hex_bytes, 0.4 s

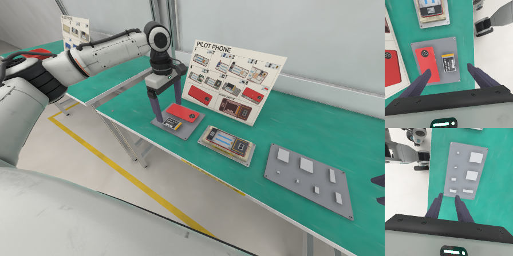R 438 314 81, 0 100 0, 51 0 86, 40. L -95 359 412, 0 100 0, -51 0 -86, 118. Base. Camera 461, 0 76 65, 100 0 0

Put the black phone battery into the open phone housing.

800800800800800800B0A8057FFA3C80380E80679F800800800
